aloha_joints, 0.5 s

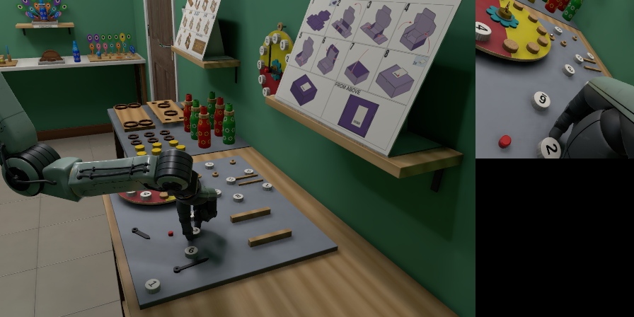R joints 72 17 86 37 -97 -77, 351 -430 35, 0 0 -100, 98 20 0, 16, tips 20 31 149, 21 79 150, 8 52 89, -14 49 80. Torso joints 666. Base. Camera -303 -932 610, 79 45 -42, 51 -86 2
[1.256, 0.303, 1.497, 0.646, -1.689, -1.344, 0.14, 0.020, 0.031, 0.149, 0.021, 0.079, 0.150, 0.008, 0.052, 0.089, -0.014, 0.049, 0.080, 0.666, 0.000, 0.000, 0.000]

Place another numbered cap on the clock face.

[1.256, 0.306, 1.523, 0.648, -1.712, -1.327, 0.00, 0.020, 0.044, 0.146, 0.022, 0.067, 0.147, 0.008, 0.052, 0.084, -0.014, 0.049, 0.075, 0.666, 0.000, 0.000, 0.000]
